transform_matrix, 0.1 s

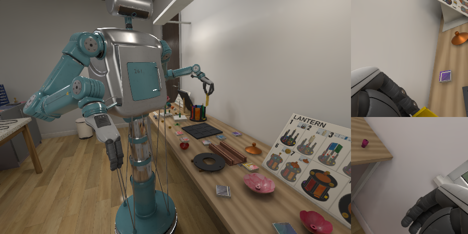R 400 -387 242, 0 0 -100, 97 -25 0, 30, tips 15 25 124, 21 69 125, 4 70 126. L 190 575 272, 3 -1 -100, -98 -18 -3, 0, tips 15 -38 124, 22 -51 126, 4 -53 125. Base. Camera 792 -584 499, -60 74 -31, 78 63 -3
right matrix: 0.255 0.967 -0.001 0.400 0.967 -0.255 0.002 -0.387 0.001 -0.001 -1.000 0.242; gripper: 0.030; thumb: 0.015 0.025 0.124; index: 0.021 0.069 0.125; middle: 0.004 0.070 0.126
left matrix: 0.184 -0.982 0.034 0.190 -0.983 -0.184 -0.005 0.575 0.011 -0.033 -0.999 0.272; gripper: 0.000; thumb: 0.015 -0.038 0.124; index: 0.022 -0.051 0.126; middle: 0.004 -0.053 0.125
base: 0.000 0.000 0.000

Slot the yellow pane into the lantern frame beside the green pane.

right matrix: 0.255 0.967 -0.002 0.400 0.967 -0.255 0.001 -0.387 0.001 -0.002 -1.000 0.242; thumb: 0.015 0.024 0.124
left matrix: 0.038 -0.999 0.032 0.144 -0.999 -0.038 -0.001 0.621 0.002 -0.032 -0.999 0.277; thumb: 0.017 -0.053 0.118; index: 0.020 -0.041 0.121; middle: 0.004 -0.050 0.123
